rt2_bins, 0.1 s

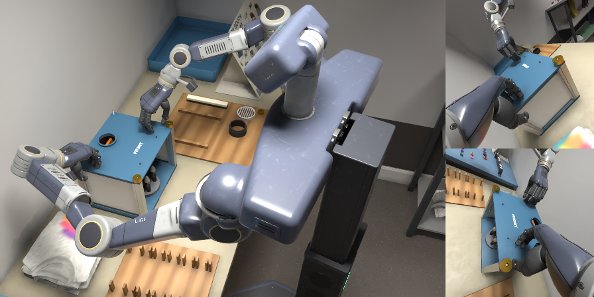R 535 -152 1015, 0 0 -100, 43 90 0, 31, tips 14 27 124, 23 72 126, 7 72 125, -10 40 66, -21 39 60. L 601 104 1006, 0 -22 -97, 7 97 -22, 35, tips 15 -22 124, 21 -72 126, 5 -72 125, -12 -72 121, -27 -73 109. Base. Camera -188 720 2055, 34 -61 -72, -88 -48 0

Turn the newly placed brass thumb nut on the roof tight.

0 124 125 128 128 128 128 159 129 126 128 128 128 128 128 128 128 128 128 128 128 128 128 128 128 128 128 128 128 162 128 128 128 128 129 128 128 129 128 128 128 128 128 128 128 128 128 128
